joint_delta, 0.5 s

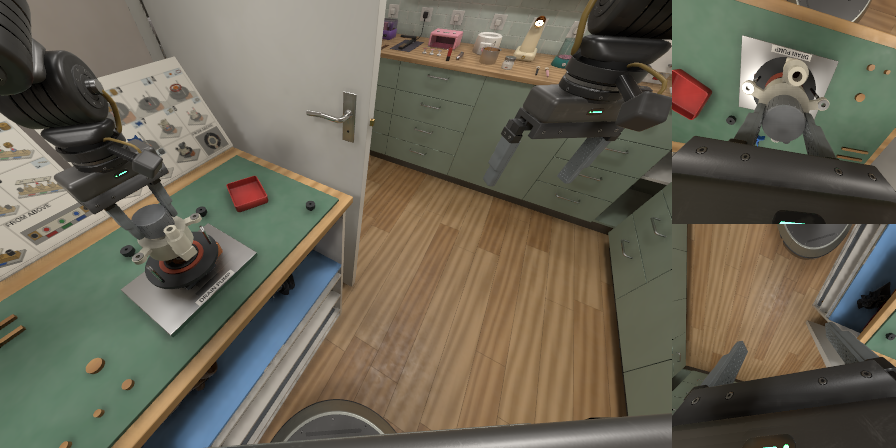R joints -29 140 53 117 -77 42 157, 425 -318 1125, 0 0 -100, 0 100 0, 110. L joints 140 39 -126 122 -68 30 -139, 442 291 1043, 0 0 -100, -81 58 0, 51. Torso joints 666. Camera 129 -4 1360, 67 -4 -74, -6 -100 0

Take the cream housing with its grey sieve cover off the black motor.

R500499500500500499499500 L539455508435481574473492
